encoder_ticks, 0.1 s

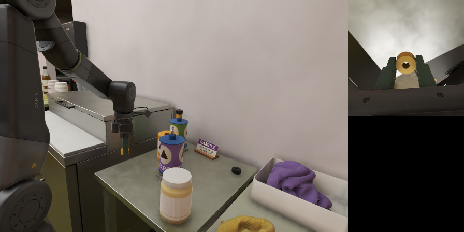R joints -12 18 103 0 59 52, 437 14 114, 0 1 -100, -65 -76 -1, 30. Torso joints 279. Base. Camera -89 -456 438, 86 43 -26, 46 -89 4
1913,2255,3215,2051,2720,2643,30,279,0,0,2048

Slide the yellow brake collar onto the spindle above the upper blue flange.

1964,2244,3149,2044,2799,2499,22,279,0,0,2048
